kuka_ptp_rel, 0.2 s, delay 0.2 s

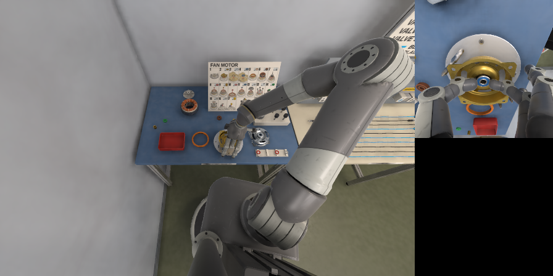R joints 25 49 40 127 -62 26 -136, 451 139 39, -3 19 -98, -99 -13 1, 22, tips 0 -25 158, 30 94 176, 0 20 161, -30 95 177. Torso joints 873. Base. Camera 3 170 873, 46 10 -88, 21 -98 0

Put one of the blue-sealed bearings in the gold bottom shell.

GRIP(29.1)
SET_thumb({thumb_x 0.0, thumb_y -2.1, thumb_z 0.0})
SET_middle({middle_x 0.0, middle_y 2.1, middle_z -0.1})
